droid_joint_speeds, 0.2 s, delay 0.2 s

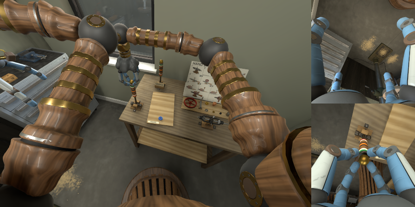R joints 11 94 -87 84 94 -93 -150, 695 93 272, 0 0 -100, -74 -67 0, 35, tips 0 -27 179, 27 0 179, 0 28 178, -27 0 178. L joints -21 104 70 116 -108 -101 -44, 490 533 427, 5 1 -100, -56 -83 -4, 195, tips 0 110 179, 110 0 179, 0 -110 179, -110 0 179. Torso joints 301. Camera 113 -7 759, 61 -7 -79, -10 -99 0

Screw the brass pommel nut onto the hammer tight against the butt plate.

[0.00, 0.00, 0.00, 0.01, 0.00, 0.00, 0.01, 0.82, 0.000, 0.000, 0.000, 0.000, 0.000, 0.000, 0.000, 0.000, 0.000, 0.000, 0.000, 0.000, 0.00, 0.00, 0.00, 0.00, 0.00, 0.00, 0.00, 0.00, 0.000, 0.000, 0.000, 0.000, 0.000, 0.000, 0.000, 0.000, 0.000, 0.000, 0.000, 0.000, 0.000]
